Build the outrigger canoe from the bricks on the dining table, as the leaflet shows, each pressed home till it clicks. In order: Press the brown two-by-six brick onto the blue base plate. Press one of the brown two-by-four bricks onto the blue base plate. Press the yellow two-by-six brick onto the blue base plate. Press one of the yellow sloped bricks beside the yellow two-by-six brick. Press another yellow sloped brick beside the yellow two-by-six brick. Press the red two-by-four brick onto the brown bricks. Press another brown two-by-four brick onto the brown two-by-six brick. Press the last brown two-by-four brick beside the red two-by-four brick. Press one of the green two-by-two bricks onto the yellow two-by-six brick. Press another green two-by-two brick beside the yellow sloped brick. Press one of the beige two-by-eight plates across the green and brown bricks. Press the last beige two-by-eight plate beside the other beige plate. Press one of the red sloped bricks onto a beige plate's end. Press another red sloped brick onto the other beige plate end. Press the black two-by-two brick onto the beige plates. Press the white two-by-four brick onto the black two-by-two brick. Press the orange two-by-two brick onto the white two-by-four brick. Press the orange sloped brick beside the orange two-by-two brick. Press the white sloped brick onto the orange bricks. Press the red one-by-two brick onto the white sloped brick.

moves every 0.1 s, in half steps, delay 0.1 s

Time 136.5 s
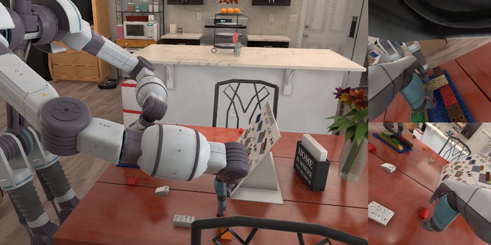C521 R534653465500600499516501599036t521519653i521597654m508554593e428570430 L447655567506599511599495490014t523466634i526419635m509444579e444582659

L500474500500496500500t500505500i499495499m500500501
L500466500500486502500t501508500i499492500m500501506
L500468500498470502500t500510502i498489502m500502509
L500476502496452501500t498510508i497489508m500502509
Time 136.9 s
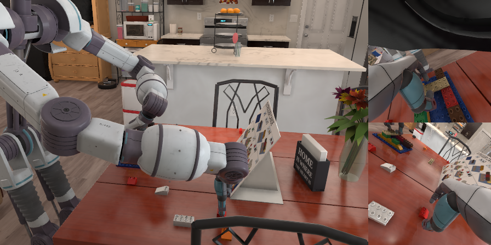C521 R534653465500600499516501599036t521519653i521597654m508554593e428570430 L447650567505599511600495494021t524471634i525414634m509445581e444581660

L500486502496438501500t497510513i497489513m500500507
L500494502493430503500t498509515i497489517m500499505
L500500502492426500500t502508511i499495511e451470564
L500502502492426499500t502505506i500496505m500500502
